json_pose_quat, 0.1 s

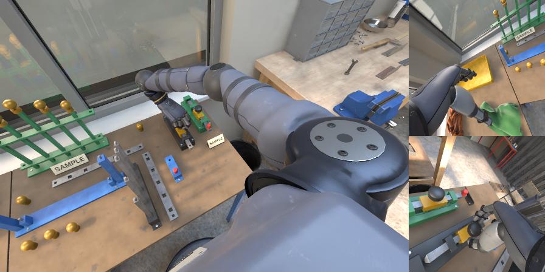R 547 -311 98, 0 1 -100, -94 -34 0, 40, tips 15 19 124, 24 74 125, 6 75 125, -10 40 66, -21 39 60. L 380 479 345, 0 0 -100, -100 0 0, 96, tips 15 12 123, 21 -106 124, 4 -106 125, -13 -107 122, -28 -104 102. Base. Head -42 54. Camera 104 -49 709, 43 -39 -81, -68 -74 0
{"right": {"position": [0.547, -0.311, 0.098], "rotation": [0.003, -0.820, 0.573, 0.000], "gripper": 0.040, "thumb": [0.015, 0.019, 0.124], "index": [0.024, 0.074, 0.125], "middle": [0.006, 0.075, 0.125], "ring": [-0.010, 0.040, 0.066], "little": [-0.021, 0.039, 0.060]}, "left": {"position": [0.380, 0.479, 0.345], "rotation": [0.001, 0.707, -0.707, 0.000], "gripper": 0.096, "thumb": [0.015, 0.012, 0.123], "index": [0.021, -0.106, 0.124], "middle": [0.004, -0.106, 0.125], "ring": [-0.013, -0.107, 0.122], "little": [-0.028, -0.104, 0.102]}, "base": [0.000, 0.000, 0.000], "head": [-0.741, 0.947]}

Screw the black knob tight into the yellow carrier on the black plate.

{"right": {"position": [0.547, -0.313, 0.097], "rotation": [0.003, -0.927, 0.374, 0.001], "thumb": [0.014, 0.019, 0.124]}}
